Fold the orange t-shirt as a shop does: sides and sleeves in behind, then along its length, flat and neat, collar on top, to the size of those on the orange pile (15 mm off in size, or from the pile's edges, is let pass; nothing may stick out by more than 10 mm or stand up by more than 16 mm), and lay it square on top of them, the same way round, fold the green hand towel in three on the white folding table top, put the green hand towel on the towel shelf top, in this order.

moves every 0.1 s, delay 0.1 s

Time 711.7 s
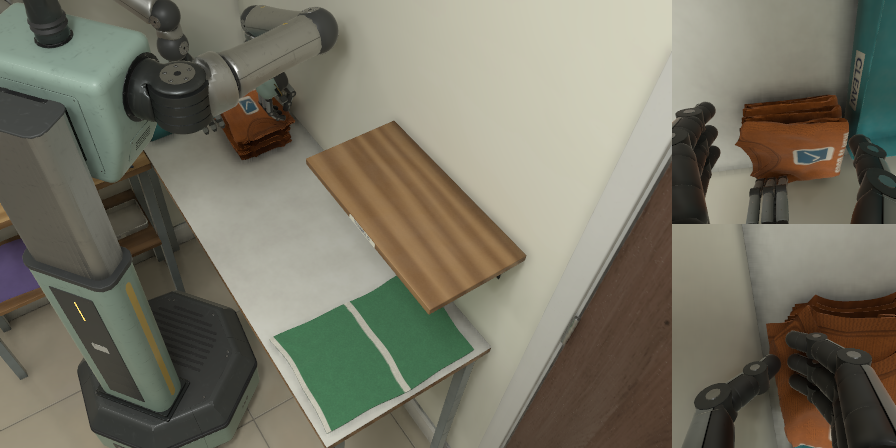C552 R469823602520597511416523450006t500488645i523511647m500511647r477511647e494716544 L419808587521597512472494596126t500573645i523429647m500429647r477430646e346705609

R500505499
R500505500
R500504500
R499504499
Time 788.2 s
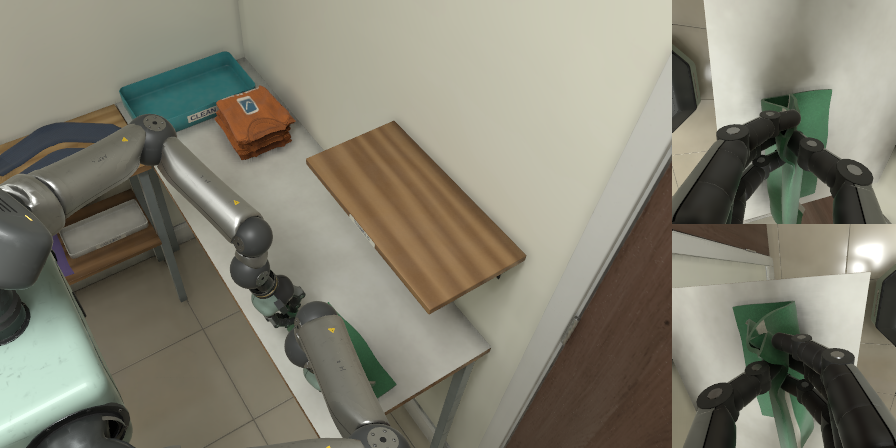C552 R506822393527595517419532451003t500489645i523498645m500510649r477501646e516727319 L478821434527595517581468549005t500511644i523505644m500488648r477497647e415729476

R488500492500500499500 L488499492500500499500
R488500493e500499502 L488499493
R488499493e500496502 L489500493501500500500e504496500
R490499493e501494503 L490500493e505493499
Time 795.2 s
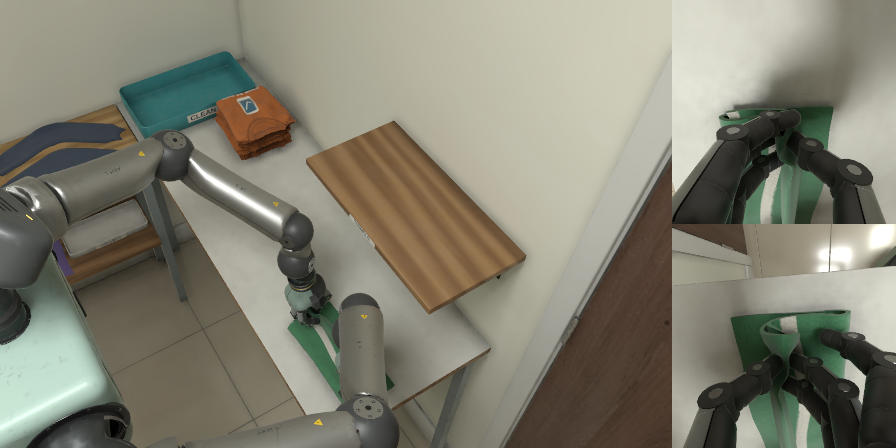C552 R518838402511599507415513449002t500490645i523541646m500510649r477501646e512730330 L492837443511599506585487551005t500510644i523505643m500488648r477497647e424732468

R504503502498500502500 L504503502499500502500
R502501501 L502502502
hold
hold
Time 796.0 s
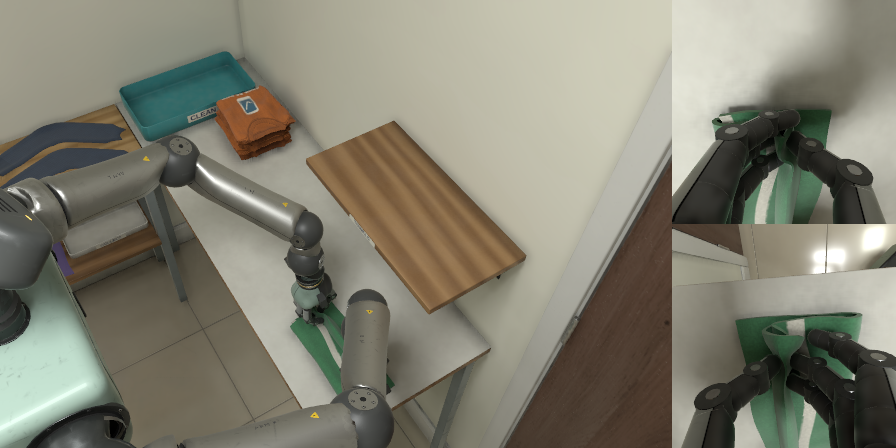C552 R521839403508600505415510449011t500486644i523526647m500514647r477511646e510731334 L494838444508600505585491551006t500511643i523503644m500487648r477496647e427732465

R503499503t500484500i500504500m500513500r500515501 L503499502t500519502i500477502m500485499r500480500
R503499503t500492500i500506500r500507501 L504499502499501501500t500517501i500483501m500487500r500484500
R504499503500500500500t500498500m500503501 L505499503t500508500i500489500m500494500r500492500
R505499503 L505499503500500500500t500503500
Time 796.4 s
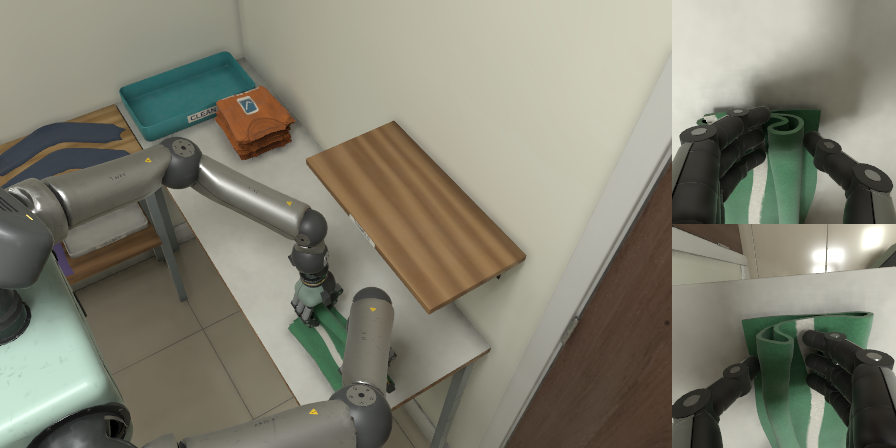C552 R523839404507600505415509449041t500469645i523527647m500528646r477528646e510731335 L496838446507600504586492551039t500529645i523477647m500472647r477474647e428732464

R505499503500500499500m500500501 L504499502501500498500
R505499503501500498500 L504499503i500499500
R504498503501500498500 L504498503502500498500t500499500
R504498502501500498500 L505498503502500498500
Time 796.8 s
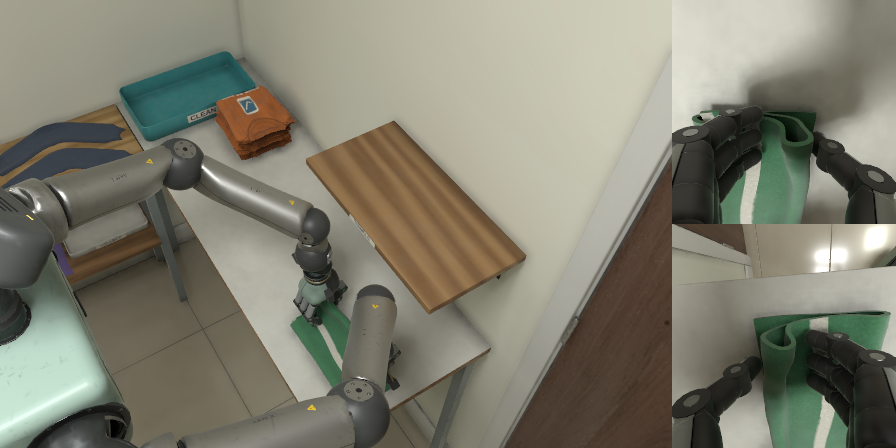C552 R525839406509599505415510449041t500470645i523528647m500528647r477528646e509731337 L499838447509600505586490551041t500530645i523472647m500471647r477472647e429732463

R504498502502500498500 L505499502501500497500
R505499502502500497500 L505499503501499497500
R504499503502500497500 L504498502502500498500
R503498503502500497500 L504498502502500497500
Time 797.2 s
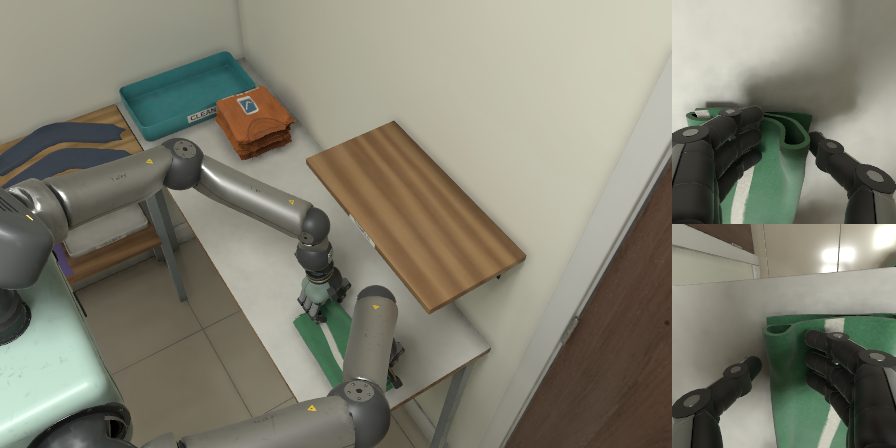C552 R528839407512599508415514449041t500470645i523528647m500528647r477528646e509731337 L501838449512599507585486551041t500530645i523472647m500471647r477472647e429732463

R503498501 L503498502502500497500
R503498501501500498500 L502498502502500497500
R503498501502500498500 L502498502
R502498501501500498500 L502498501501500498500
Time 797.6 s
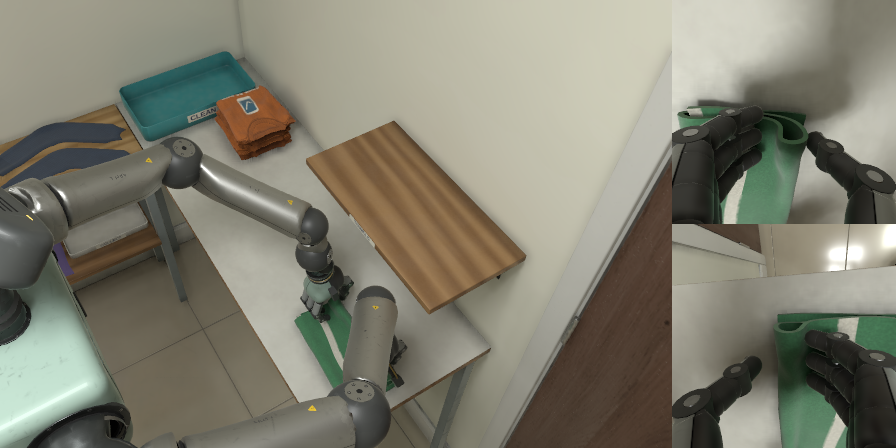C552 R529839408515598509416518449041t500470645i523528646m500528647r477528646e509731337 L503838449516598510584481550041t500530645i523472647m500471647r477472647e429732463

hold
hold
L499499500
hold
R499498499501500499500t500498500i500502500m500502500r500502500 Lt500502500i500498500m500499500r500498500
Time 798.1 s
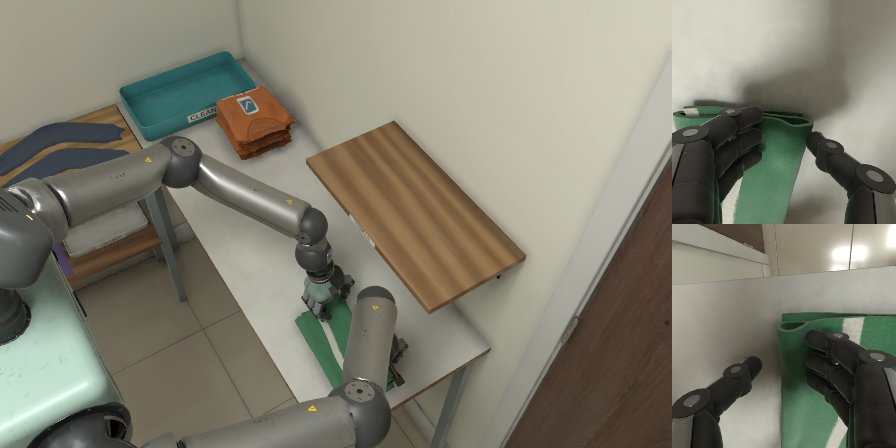C552 R530838409517598510416520449041t500470645i523528647m500528647r477528646e509731336 L504837450517598510584480550041t500530645i523472647m500471647r477472647e428732464

R499496499t500495500i500506500m500506500r500506500 L499496499t500505500i500495500m500495500r500495500
R499493498t500491500i500509500m500509500r500509500 L498492498501500499500t500509500i500491500m500492500r500492500
R498490498501500499500t500489500i500511500m500511500r500511500 L498490498t500511500i500489500m500490500r500490500
R497489498501500498500t500488500i500511500m500511500r500511500e503491497 L497490499501500499500t500512500i500489500m500489500r500489500
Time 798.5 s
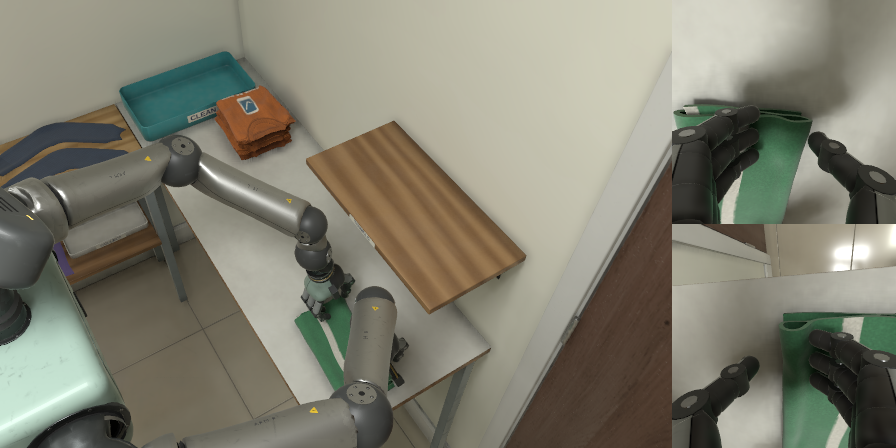C552 R530837408518598511416521449050t500466645i523533647m500533647r477533646e510730335 L504836450518598511584479550049t500534645i523468647m500467647r477468647e428731464

R496489497501500498500t500488500i500512500m500511500r500511500e503492498 L497489499501500499500t500512500i500489500m500488500r500488500
R496489497t500488500i500512500m500511500r500511500 L497489498501500499500t500512500i500488500m500488500r500488500
R496490496501500499500t500488500i500512500m500512500r500512500 L496489497501500498500t500512500i500488500m500488500r500488500e499493503
R496490497501500498500t500487500i500511500m500512500r500512500 L496490497t500513500i500488500m500489500r500488500
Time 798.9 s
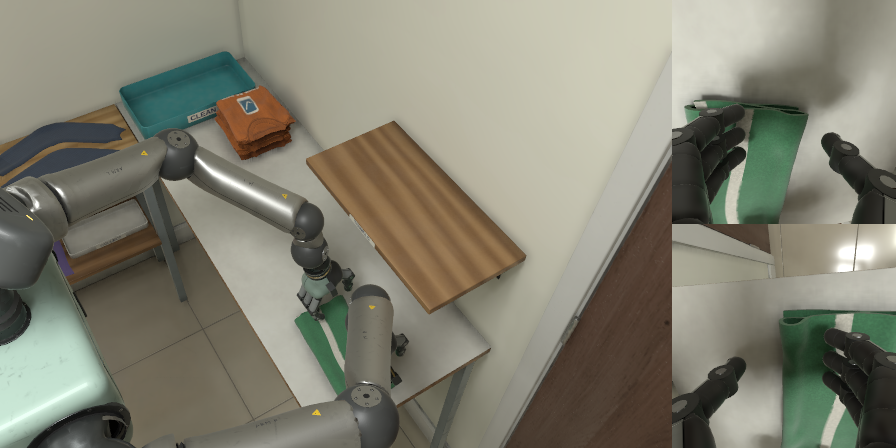C552 R529833408520597512417523450076t500453645i523547647m500547647r477547647e512727333 L503832449520597512584477550076t500547645i523454647m500454647r477454647e427729466

R494489496501500498500t500487500i500511500m500512500r500512500 L495489496501500499500t500514500i500489500m500489500r500489500
R492489494501500498500t500488500i500511500m500511499r500511500 L494489495501500499500t500513500i500489500m500489500r500489500
R491489493t500490500i500511499m500511499r500511499 L493489495501500498500t500513500i500489500m500489500r500489500
R490489493501500499500t500487500i500511500m500511500r500511500 L492489494t500510500i500489500m500489500r500490500
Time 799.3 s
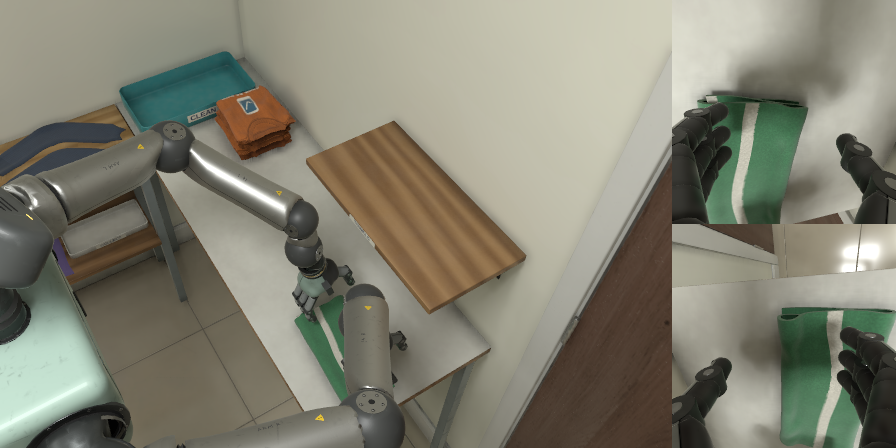C552 R527828406523596514417527450105t500438645i523561647m500561647r477561647e513724329 L501827448522597514583474549105t500562646i523439647m500440647r477439647e425726469

R489489492501500498500i500509500m500509500r500509500 L490489493501500499500t500507501i500490500m500490500r500492500
R488490491501500498500m500505500 L490490492501500498500r500494500
R488492491t500497500i500502500 L490491492t500505500i500498500m500498500
R487493491501500499500 L490492492501500499500t500503499
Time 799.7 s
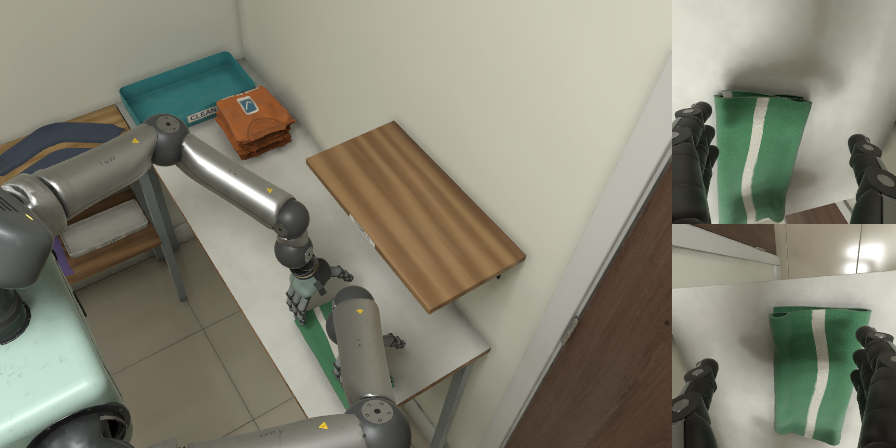C552 R523824403525596515418529451126t500426645i523573647m500574647r477574647e515722325 L497823445524596515582472549126t500572646i523426647m500426647r477427647e422724471

R487495491501500498500 L490495492501500499500
R488498490 L490498492501499498500
R487499491 L489499492
R487499491501500499500 L489499492
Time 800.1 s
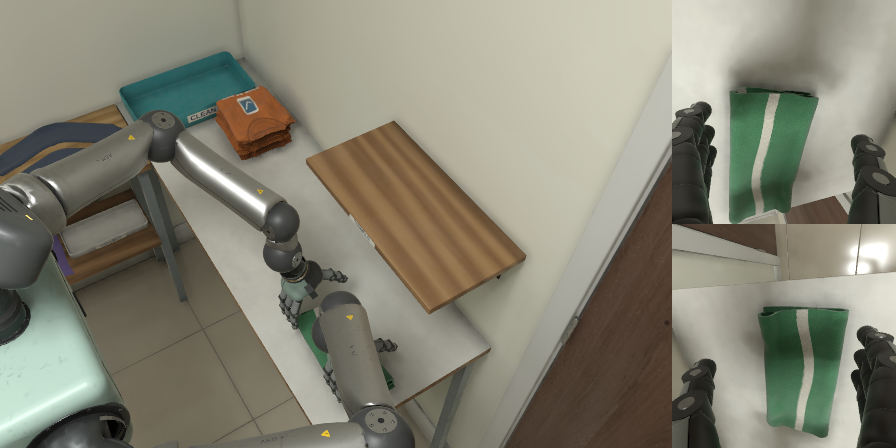C552 R517822399527595516419532451126t500425645i523574647m500574647r477574647e516722322 L493821442527595516581469549126t500575645i523426647m500426647r477426647e420724473

R487500491 L490499492
R488500491 L490499492
R488499492 L490499493501500499500
R488499491500500499500 L489500493
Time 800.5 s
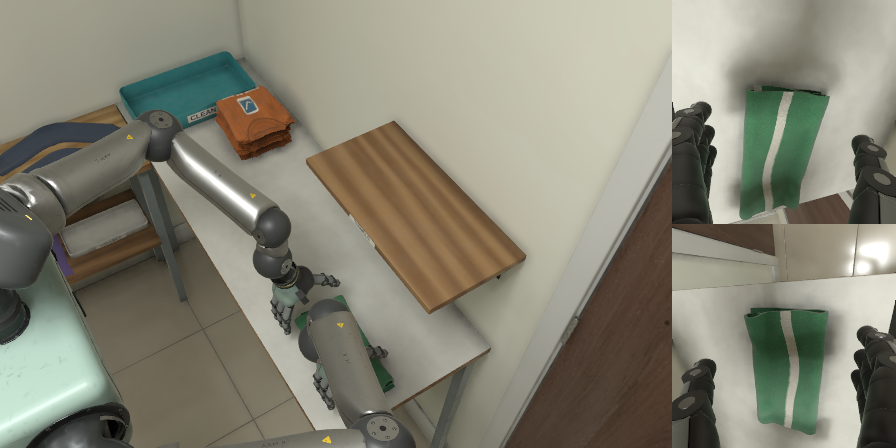C552 R513822396528594517419533452126t500425645i523574647m500574647r477574647e516722320 L489821439527595516581469549126t500575645i523426647m500426647r477426647e419724474

R488500491 L489500493
R488500492 L490499492
R488500492 L490499492
R489499492 L491499493501500499500
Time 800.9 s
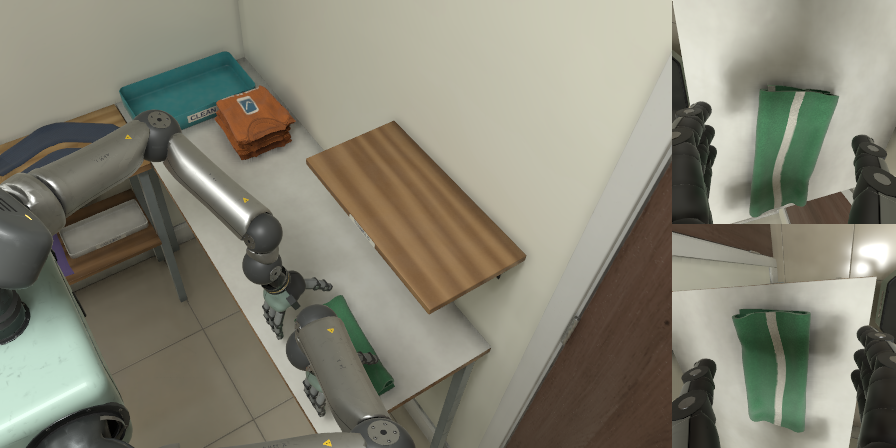C552 R507822392529594517419534451126t500425645i523574647m500574647r477574647e516723319 L484821436528595517581467549126t500575645i523426647m500426647r477426647e418725474

R490499492501500499500 L491500493
R490500493 L491500493
R490500493 L492499494
R490499493 L492499494e502498499
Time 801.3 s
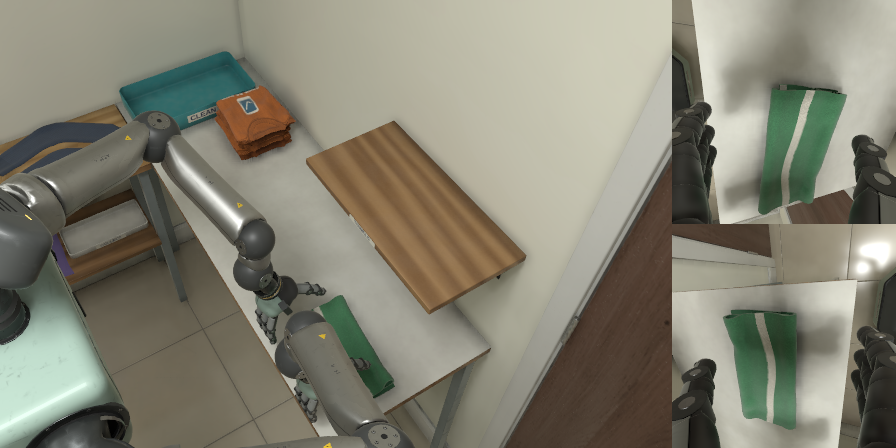C552 R503822390529594518419535452126t500425645i523574647m500574647r477574647e516724318 L481821434529594518581466549126t500575645i523426647m500426647r477426647e417726475

R492500494 L493499495
R493500495 L494499495
R495499497
hold
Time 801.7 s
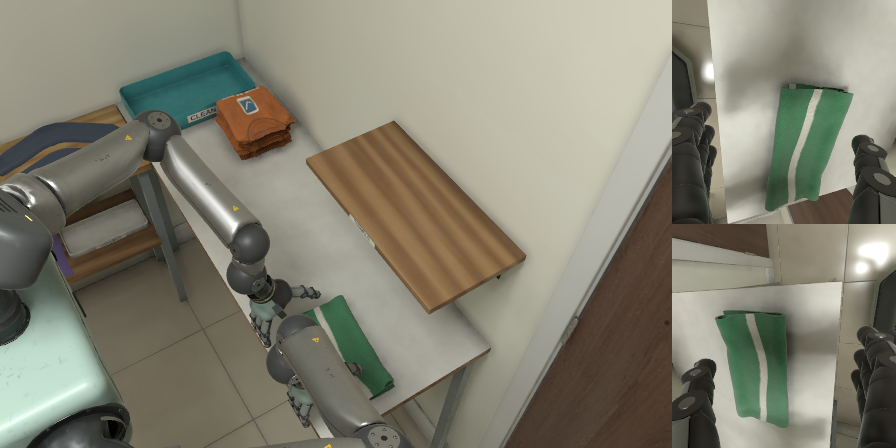C552 R500822387529594518419535452126t500425645i523574647m500574647r477574647e516725318 L478821432529594518581466549126t500575645i523426647m500426647r477426647e417725475

hold
hold
R498502500 L498502499
R497505500e498501505 L497505498
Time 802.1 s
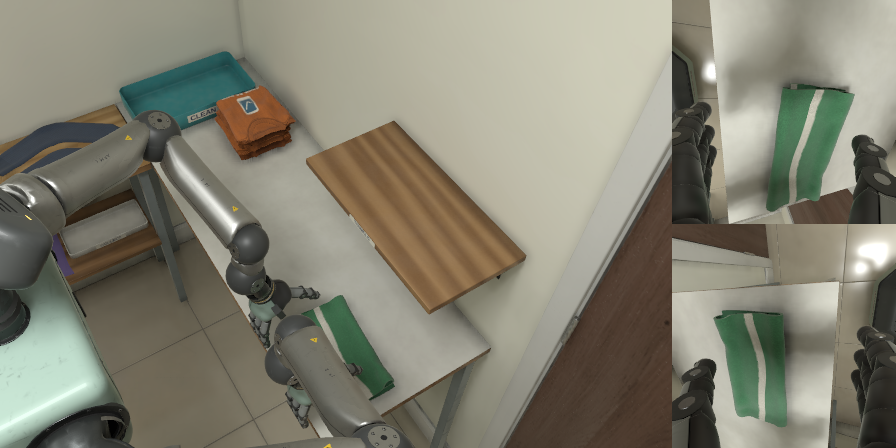C552 R499822387529594518419535452126t500425645i523574647m500574647r477574647e516725318 L478821431529594518581466549126t500575645i523426647m500426647r477426647e418725475

R496508500 L496508498
R497508501 L496508497
R496510500 L496509497500501499500
R496510500 L497510497
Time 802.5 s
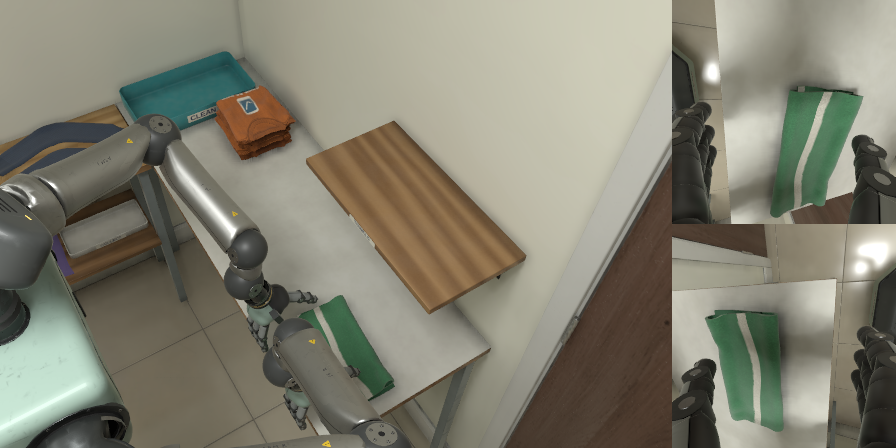C552 R498825387529594518419535452126t500425645i523574647m500574647r477574647e516726319 L476824431529594518581466549126t500575645i523426647m500426647r477426647e417727474

R496511500 L496511498
R496512500 L496512498
R497512500 L497513499501500500500
R497512500 L498513499
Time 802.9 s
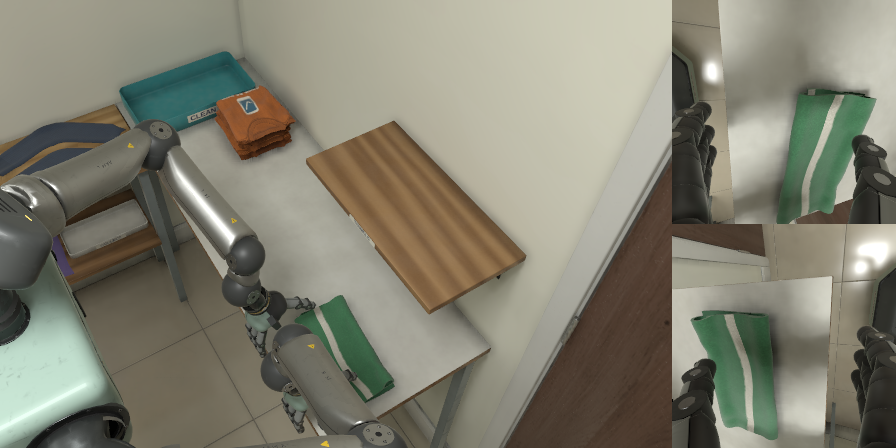C552 R497831387529594518420535452126t500425645i523574647m500574647r477574647e515729320 L475829430529594517581466548126t500575645i523426647m500426647r477426647e416731474

R498513499499500500500 L498513498
R499513499 L499512499
R499513499 L499512500
R499512500 L499513500
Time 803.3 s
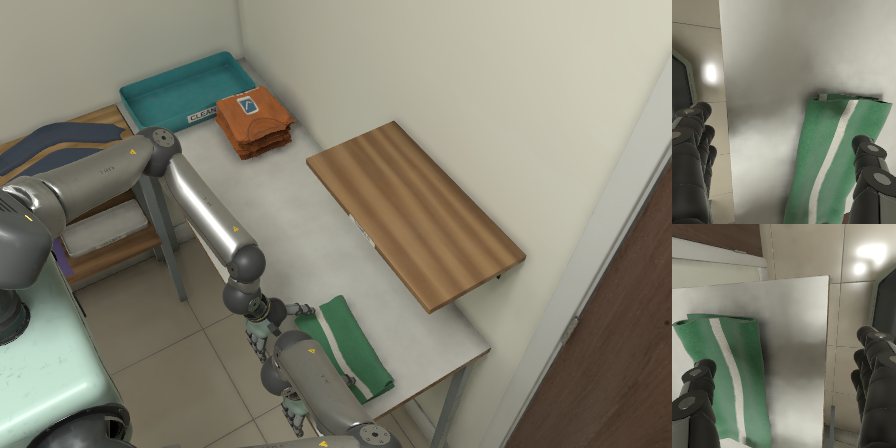C552 R496837387529594517419534451126t500425645i523574647m500574647r477574647e514733321 L475836430529594518581466548126t500575645i523426647m500426647r477426647e416734473

R499511500 L499512500
R499511499 L500511500
R499510499 L500510500
R499509500 L500509499
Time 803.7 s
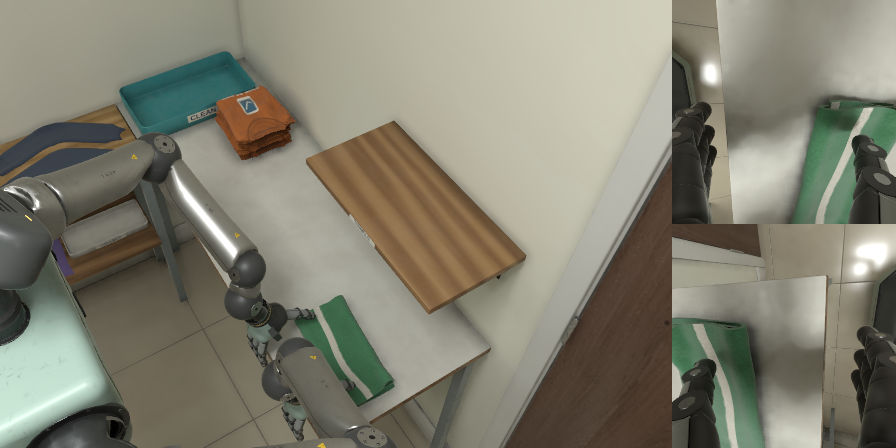C552 R496843387529594517419534452126t500425645i523574647m500574647r477574647e513736321 L475842430529594518581466548126t500575645i523426647m500426647r477426647e416737472

R499508500 L499508499
R499507499 L499506499
L499503500
hold
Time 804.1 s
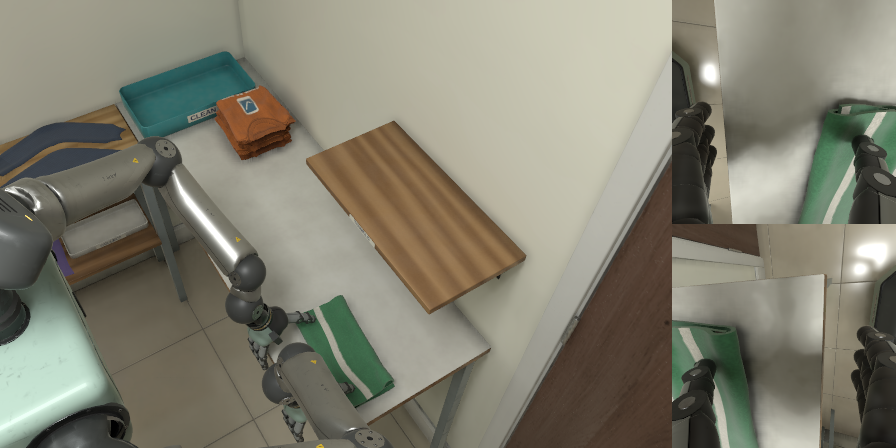C552 R496846387529594517419534451126t500425645i523574647m500574647r477574647e512738321 L475845430529594518581466548126t500575645i523426647m500426647r477426647e416739471

hold
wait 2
R500500500 L499500499
L499501499
R499500499 L500502499
